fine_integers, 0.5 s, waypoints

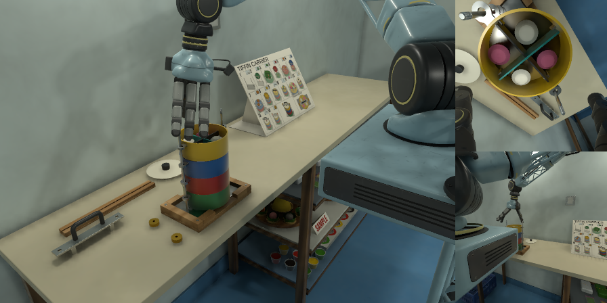R 563 187 261, 7 19 -98, -75 66 8, 152, tips 0 -93 176, 30 123 159, 0 91 178, -30 119 162. Base. Camera -72 759 592, 59 -67 -45, -76 -64 -4
56251,18685,26125,-12265,27263,2253,15230,0,-9315,17621,3034,12263,15888,0,9059,17831,-3034,11874,16215,0,0,0

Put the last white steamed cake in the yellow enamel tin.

52331,22539,27833,-12952,28674,2767,15230,0,-9288,17647,3034,12620,15537,0,9095,17844,-3034,12434,15652,6,-1,10
